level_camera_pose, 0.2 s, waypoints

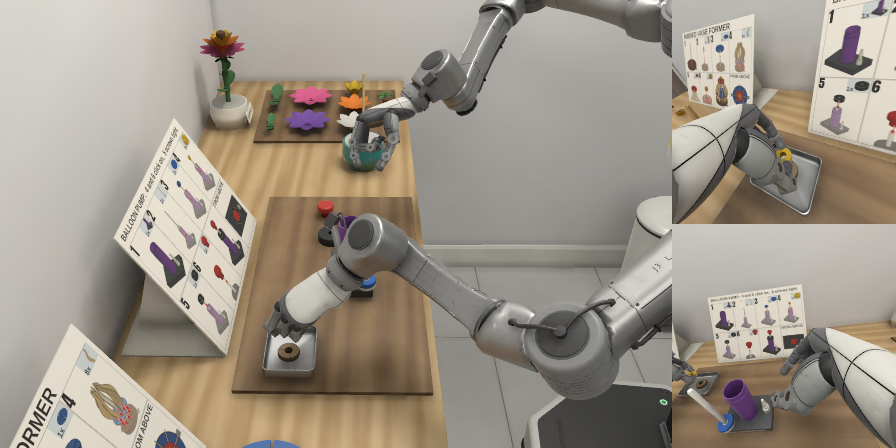R 54 698 1200, -20 75 -63, -95 1 31, 16, tips 15 28 134, 17 73 135, 7 47 80, -11 43 72. L -96 830 871, -27 91 30, 74 0 67, 8, tips 17 -33 122, 19 -68 123, 7 -47 70, -11 -45 62. Base. Camera 906, -1 58 82, 100 2 0
R514674550480575437405501531016t500500500i500500500m500500500r500500500 L476708468473591530574500567008t500500500i500500500m500500500r500500500 B500500500

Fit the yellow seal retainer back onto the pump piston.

L477695470473591530574500567000t501490497i501510495m500499498
